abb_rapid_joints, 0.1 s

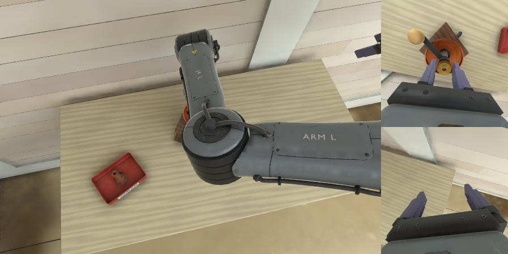R joints -33 -1 -1 138 10 -76 164, 339 -255 265, 49 -2 -87, 8 -100 6, 94. L joints 63 51 -84 83 -73 -14 101, 487 354 210, 0 0 -100, 29 96 0, 40. Torso joints 643. Base. Camera 165 598 955, 34 -22 -92, -55 -84 0
T_ROB_R: MoveAbsJ [-33.0,-1.0,-1.3,138.1,10.1,-75.8,164.3], vmax, fine, tool0;
T_ROB_R: g_MoveTo 94.0;
T_ROB_L: MoveAbsJ [63.5,51.3,-84.0,82.8,-72.6,-14.3,101.3], vmax, fine, tool0;
T_ROB_L: g_MoveTo 39.8;
Set_torso [642.6];
Set_base [0.0,0.0,0.0];

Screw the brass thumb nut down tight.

T_ROB_L: MoveAbsJ [60.7,51.0,-79.7,82.4,-74.5,-16.2,125.9], vmax, fine, tool0;
Set_base [0.0,-0.1,0.0];
